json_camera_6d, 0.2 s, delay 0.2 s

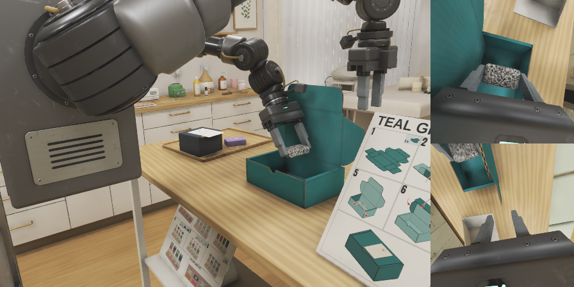R 345 -91 767, 5 96 28, 83 -20 52, 39. L 208 13 894, 33 92 -20, -83 19 -52, 74. Base. Camera 1271, -5 -96 -28
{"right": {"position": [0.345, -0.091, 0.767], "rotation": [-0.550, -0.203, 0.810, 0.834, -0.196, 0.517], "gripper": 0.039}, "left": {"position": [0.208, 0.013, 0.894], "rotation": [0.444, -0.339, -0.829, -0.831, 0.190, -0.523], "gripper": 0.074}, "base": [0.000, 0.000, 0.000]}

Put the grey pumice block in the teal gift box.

{"right": {"position": [0.345, -0.091, 0.766], "rotation": [-0.550, -0.203, 0.810, 0.834, -0.196, 0.517], "gripper": 0.039}, "left": {"position": [0.231, 0.062, 0.872], "rotation": [0.444, -0.339, -0.829, -0.831, 0.190, -0.523], "gripper": 0.066}, "base": [0.000, 0.000, 0.000]}
